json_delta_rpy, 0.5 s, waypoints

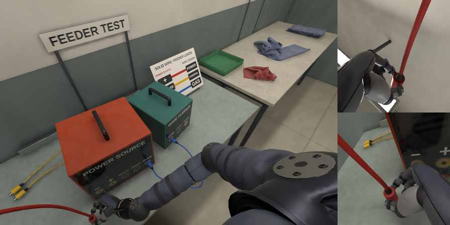R 388 132 65, -5 80 -59, 100 0 -9, 10, tips 15 29 124, 16 63 125, 6 44 64, -10 41 57, -21 40 52. L 359 146 1088, 48 49 73, -71 70 0, 10, tips 17 -30 124, 18 -64 125, 7 -45 63, -10 -43 56, -22 -41 51. Base. Head -31 46. Camera 119 -42 793, 60 -36 -72, -52 -85 0

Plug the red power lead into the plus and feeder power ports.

{"right": {"position": {"x": -3.3, "y": -5.0, "z": 7.0}, "rotation": {"roll": -0.1, "pitch": -1.1, "yaw": 0.5}, "grip": 0.00, "thumb": {"thumb_x": 3.5, "thumb_y": 27.8, "thumb_z": -10.4}, "index": {"index_x": 4.3, "index_y": -29.0, "index_z": -13.0}, "middle": {"middle_x": 0.0, "middle_y": 1.0, "middle_z": -1.2}, "ring": {"ring_x": -0.6, "ring_y": 2.7, "ring_z": -1.6}, "little": {"little_x": -0.2, "little_y": 1.6, "little_z": -0.6}}, "left": {"position": {"x": 3.5, "y": -2.2, "z": -6.9}, "rotation": {"roll": -0.2, "pitch": 0.7, "yaw": -1.0}, "grip": 0.00, "thumb": {"thumb_x": 1.8, "thumb_y": -26.9, "thumb_z": -10.0}, "index": {"index_x": 2.2, "index_y": 27.3, "index_z": -12.0}, "middle": {"middle_x": 0.0, "middle_y": 0.4, "middle_z": 0.0}, "ring": {"ring_x": -0.1, "ring_y": -0.3, "ring_z": -0.3}, "little": {"little_x": 0.4, "little_y": 0.0, "little_z": 0.0}}}
